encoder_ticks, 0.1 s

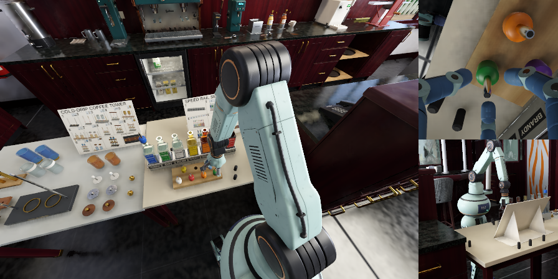R joints 1 33 128 1 14 10, 366 -4 840, 0 0 -100, 98 -19 0, 42, tips 0 -29 146, 25 14 147, -25 15 146. Torso joints 305. Base. Camera 40 179 1552, 58 -26 -77, -41 -91 0
2056,2428,3500,2056,2202,2157,42,0,-29,146,25,14,147,-25,15,146,305,0,0,2048

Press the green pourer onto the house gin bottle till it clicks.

2056,2473,3493,2059,2163,2155,27,0,-20,146,21,12,147,-17,10,146,305,0,0,2048
